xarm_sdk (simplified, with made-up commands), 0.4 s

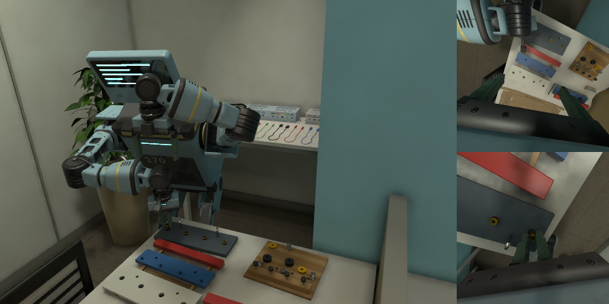R 342 90 798, -8 -4 -100, 44 -90 0, 15. L 476 166 1146, 0 0 -100, 0 100 0, 110. Base. Camera 1349 655 1547, -88 -27 -38, -27 96 -5
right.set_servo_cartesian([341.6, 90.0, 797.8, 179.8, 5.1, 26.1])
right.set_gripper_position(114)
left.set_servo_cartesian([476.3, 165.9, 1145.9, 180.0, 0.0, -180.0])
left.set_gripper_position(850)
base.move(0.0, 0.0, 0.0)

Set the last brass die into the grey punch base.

right.set_servo_cartesian([339.4, 90.8, 791.3, 179.8, 5.2, 26.1])
right.set_gripper_position(53)
left.set_servo_cartesian([476.3, 165.9, 1145.8, 180.0, 0.0, -180.0])
base.move(-0.1, 0.1, 0.0)
